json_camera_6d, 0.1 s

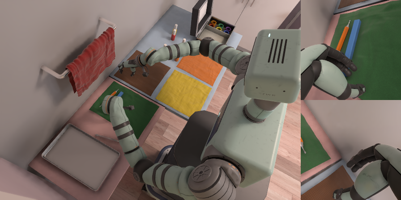R -131 -149 1128, -24 47 85, -95 -31 -10, 46, tips 12 10 105, 18 68 105, 4 69 105. L -177 67 1016, 0 66 75, 39 69 -61, 26, tips 12 -20 104, 18 -58 105, 3 -59 105. Base. Camera 969, 11 -50 -86
{"right": {"position": [-0.131, -0.149, 1.128], "rotation": [-0.217, 0.826, -0.520, -0.945, -0.311, -0.100], "gripper": 0.046, "thumb": [0.012, 0.010, 0.105], "index": [0.018, 0.068, 0.105], "middle": [0.004, 0.069, 0.105]}, "left": {"position": [-0.177, 0.067, 1.016], "rotation": [0.923, -0.286, 0.258, 0.385, 0.691, -0.611], "gripper": 0.026, "thumb": [0.012, -0.020, 0.104], "index": [0.018, -0.058, 0.105], "middle": [0.003, -0.059, 0.105]}, "base": [0.000, 0.000, 0.000]}

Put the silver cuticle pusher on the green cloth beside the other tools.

{"right": {"position": [-0.131, -0.149, 1.128], "rotation": [-0.218, 0.826, -0.520, -0.945, -0.311, -0.099], "gripper": 0.046, "thumb": [0.013, 0.011, 0.105], "index": [0.018, 0.068, 0.105], "middle": [0.004, 0.068, 0.105]}, "left": {"position": [-0.184, 0.110, 0.987], "rotation": [0.994, -0.029, 0.105, 0.086, 0.804, -0.589], "gripper": 0.026, "thumb": [0.013, -0.019, 0.104], "index": [0.018, -0.058, 0.105], "middle": [0.003, -0.059, 0.105]}, "base": [0.000, 0.000, 0.000]}
